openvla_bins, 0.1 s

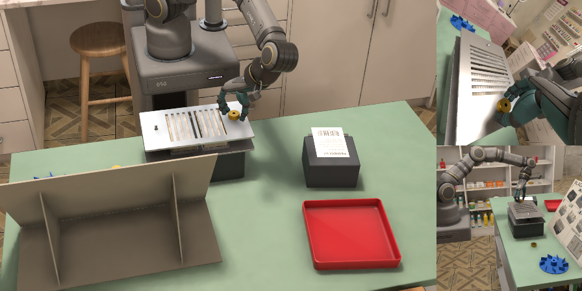R 38 -77 1391, 0 77 64, -80 -39 47, 35, tips 13 15 104, 20 63 105, 6 63 105. Base. Camera 1748, 0 -77 -64

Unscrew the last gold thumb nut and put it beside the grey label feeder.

128 128 128 128 127 127 100 127 130 128 128 127 128 128 126 128 128 128 128
